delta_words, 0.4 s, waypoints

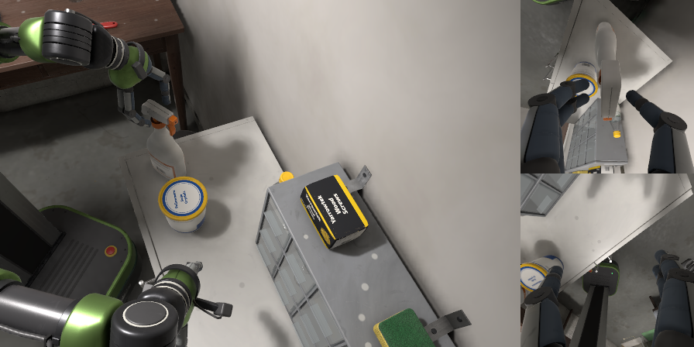R -66 695 130, 6 100 4, -16 5 -99, 126, tips 0 -75 146, 12 74 147, -12 74 147. L -177 667 544, 29 95 -12, 60 -8 80, 52, tips 0 36 145, 12 -34 147, -12 -33 147. Camera 1778, 8 86 50, 100 -9 0

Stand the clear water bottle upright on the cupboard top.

R right 0 L right 12 up 53 near 2 tipnear 1 cw 1 open 39t500519500i500480499m500479500
